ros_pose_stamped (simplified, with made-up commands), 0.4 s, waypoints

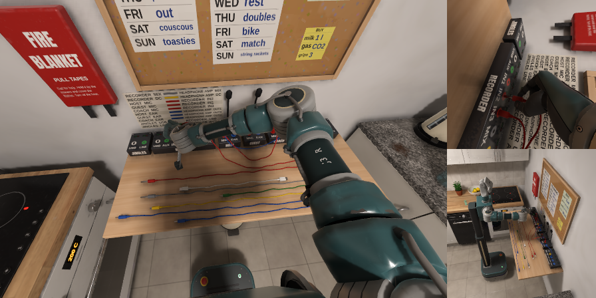R 654 116 1013, 69 -28 -67, 39 92 1, 2, tips 15 35 124, 16 58 126, 6 45 63, -10 43 57, -22 41 51. Base. Head -7 52. Camera 130 -10 1540, 61 -7 -79, -12 -99 0
pose: {position: {x: 0.6540, y: 0.1163, z: 1.0134}, orientation: {x: 0.183, y: 0.894, z: -0.076, w: 0.402}}
gripper: {position: 0.0016}
thumb: {thumb_x: 0.0154, thumb_y: 0.0350, thumb_z: 0.1243}
index: {index_x: 0.0157, index_y: 0.0583, index_z: 0.1255}
middle: {middle_x: 0.0065, middle_y: 0.0448, middle_z: 0.0632}
ring: {ring_x: -0.0097, ring_y: 0.0433, ring_z: 0.0565}
little: {little_x: -0.0220, little_y: 0.0412, little_z: 0.0511}
base: {forward: 0.0000, left: 0.0000, turn_left: 0.000}
head: {pan: -0.121, tilt: 0.900}

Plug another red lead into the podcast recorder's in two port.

pose: {position: {x: 0.6533, y: 0.1164, z: 0.9997}, orientation: {x: 0.193, y: 0.892, z: -0.055, w: 0.404}}
gripper: {position: 0.0000}
thumb: {thumb_x: 0.0166, thumb_y: 0.0496, thumb_z: 0.1195}
index: {index_x: 0.0176, index_y: 0.0448, index_z: 0.1208}
middle: {middle_x: 0.0064, middle_y: 0.0448, middle_z: 0.0630}
ring: {ring_x: -0.0099, ring_y: 0.0426, ring_z: 0.0572}
little: {little_x: -0.0217, little_y: 0.0412, little_z: 0.0510}
base: {forward: 0.0000, left: -0.0001, turn_left: 0.000}
